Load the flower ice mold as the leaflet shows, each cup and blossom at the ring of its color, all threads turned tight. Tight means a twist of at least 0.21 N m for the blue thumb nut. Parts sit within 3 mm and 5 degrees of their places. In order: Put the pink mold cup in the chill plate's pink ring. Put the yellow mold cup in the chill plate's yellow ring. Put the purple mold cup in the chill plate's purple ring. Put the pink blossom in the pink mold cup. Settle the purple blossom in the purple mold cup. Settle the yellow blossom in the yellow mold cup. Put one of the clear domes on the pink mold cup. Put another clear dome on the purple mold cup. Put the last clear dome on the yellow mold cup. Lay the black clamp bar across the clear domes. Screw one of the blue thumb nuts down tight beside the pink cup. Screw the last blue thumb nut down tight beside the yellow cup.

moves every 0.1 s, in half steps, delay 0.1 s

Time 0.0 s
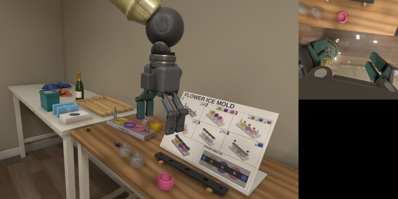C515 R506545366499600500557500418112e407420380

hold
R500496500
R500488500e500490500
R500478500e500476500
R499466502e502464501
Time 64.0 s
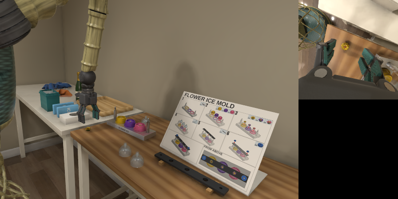C515 R416596501501600500564500577076e440423479

R485516498
R496512500
hold
hold
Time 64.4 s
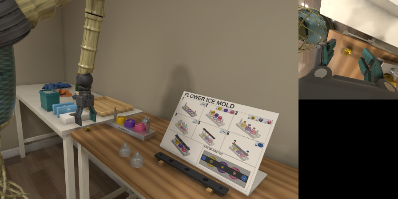C515 R414598501500600500564500577076e438425480

hold
hold
hold
R498498499
hold
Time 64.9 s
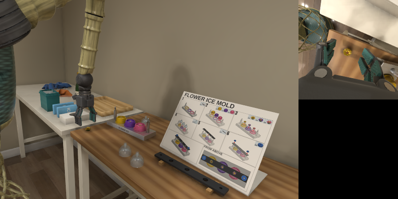C515 R414598501500600500564500577076e437425481

hold
R500502500500500500470
R502514501
R502526504
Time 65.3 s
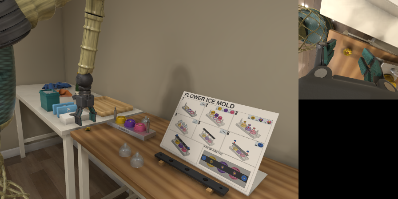C515 R414599501500600500564500577061e437425481

R501532503
R500530500
R499522497
R500512500
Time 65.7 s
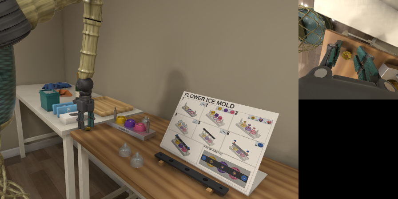C515 R414605501500600500564500577046e433429484

hold
R500502500
hold
hold
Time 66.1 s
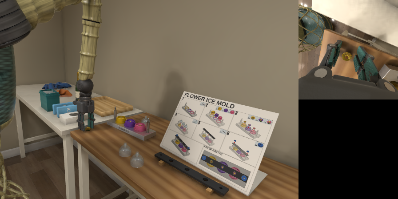C515 R414606501500600500564500577046e431431485

R500498500502500501484
hold
hold
hold
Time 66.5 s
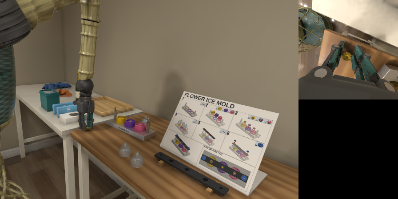C515 R414606501500600500564500577031e429430485

hold
hold
R497500501500500500497
R497500501500500500496
R500500500500500500509
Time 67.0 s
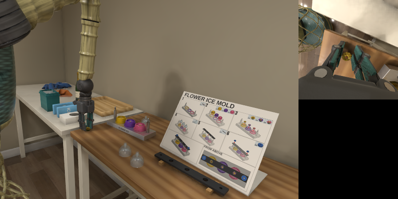C515 R414606501500600500564500577030e429430485

R500500500500500500490
R500500500500500500510
hold
R500500500500500500490
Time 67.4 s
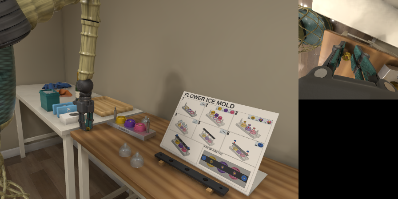C515 R414606501500600500564500577037e429430485

R500500500500500500490
hold
hold
hold
R500486500
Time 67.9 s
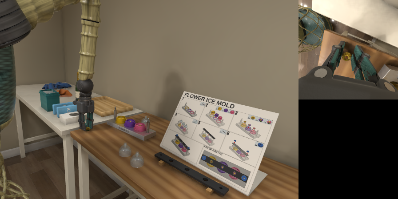C515 R414606501500600500564500577030e429430485

R502470501
R512454503
R525448506
R547446520
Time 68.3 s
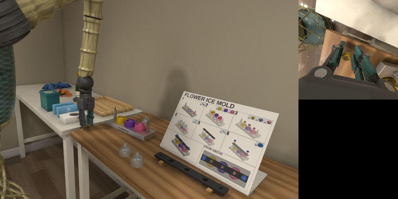C515 R415601502500600501564500577030e436426482

R564448533
R582454539
R588462536e618508439
R593470532e604512442
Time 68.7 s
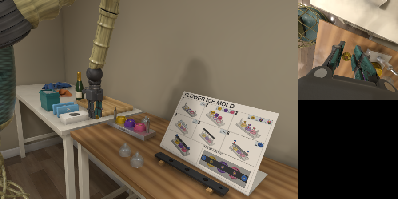C515 R431589509500600500564500577030e467423467

R592476529e588514446
R584484531e570518456
R573488534499500497500e552520469
R554492538
